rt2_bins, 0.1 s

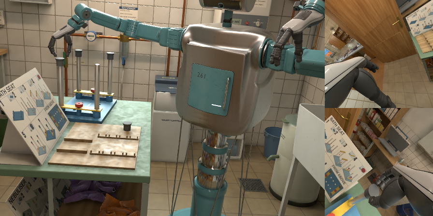R 389 -667 323, 0 0 -100, 83 -56 0, 39, tips 15 20 124, 21 74 125, 4 73 125. L 355 360 474, 1 0 -100, -97 26 -1, 96, tips 15 12 123, 21 -106 124, 4 -106 125. Base. Camera 1266 641 610, -75 -58 -33, -63 77 8

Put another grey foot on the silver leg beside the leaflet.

0 125 130 126 128 128 128 129 128 126 128 128 130 128 128 130 128 128 128 128 128 128 128 0 128 128 128 128 128 128 128 128 128 128 128 128
